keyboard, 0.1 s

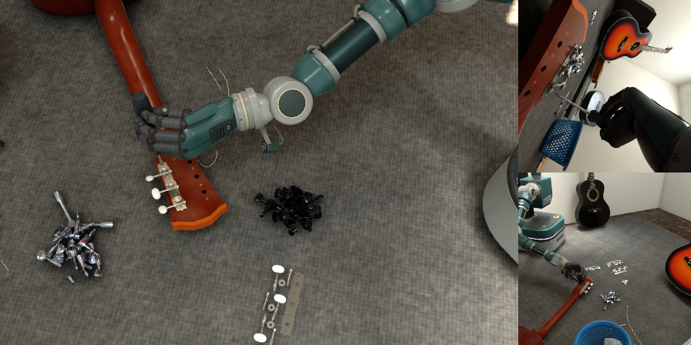R -106 854 525, -92 21 34, -37 -12 -92, 18, tips 4 28 123, 21 61 125, 4 63 126, -13 64 123, -28 60 109. Camera 1004, 7 88 46, 100 -8 0

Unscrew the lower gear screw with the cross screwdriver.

> f1 w1 i1 e7 l1 x15
